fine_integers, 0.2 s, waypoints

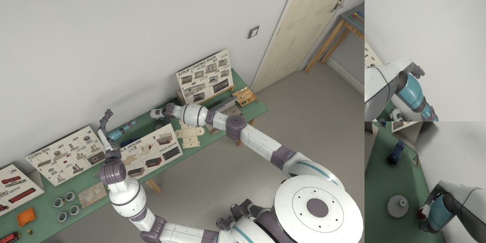R 986 24 893, 21 -16 -96, 77 63 6, 29, tips 22 24 153, 22 92 154, 9 54 93. L 791 282 1523, 38 -92 -10, -91 -39 15, 119, tips 21 14 152, 30 -130 154, 6 -130 154. Base. Camera 257 333 2392, 35 -26 -90, -65 -76 -4
98644,2366,89309,12365,25935,-820,2913,2155,2377,15322,2172,9241,15436,853,5421,9291,79148,28222,152342,16247,-9184,13280,11900,2143,1352,15194,2991,-12957,15361,579,-13007,15449,0,0,0

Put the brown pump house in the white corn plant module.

98675,2336,89330,12363,25934,-823,2173,2155,2976,15322,2272,8841,15436,850,5419,9300,79161,28219,152342,16246,-9185,13280,11900,2134,1348,15194,2994,-12955,15362,578,-13005,15449,2,1,0
